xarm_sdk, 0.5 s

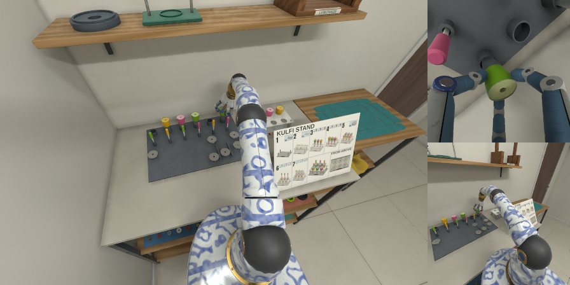R 779 -111 100, 35 15 -92, 86 34 38, 40, tips 0 -26 146, 25 15 146, -25 15 146. Base. Head -14 50. Camera 15 133 764, 62 -15 -77, -23 -97 0
arm.set_servo_cartesian([778.6, -110.6, 100.0, 157.4, -0.3, 111.8])
arm.set_gripper_position(240)
arm.move_thumb(0.0, -26.4, 146.3)
arm.move_index(24.8, 14.5, 146.0)
arm.move_middle(-25.0, 14.9, 146.2)
base.move(0.0, 0.0, 0.0)
head.move(-13.6, 50.3)

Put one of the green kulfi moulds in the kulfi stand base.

arm.set_servo_cartesian([774.7, -124.9, 139.4, 157.5, -0.3, 108.3])
arm.set_gripper_position(152)
arm.move_thumb(0.0, -13.0, 141.5)
arm.move_index(9.9, 5.7, 140.0)
arm.move_middle(-9.5, 5.5, 139.8)
base.move(0.0, -0.1, 0.0)
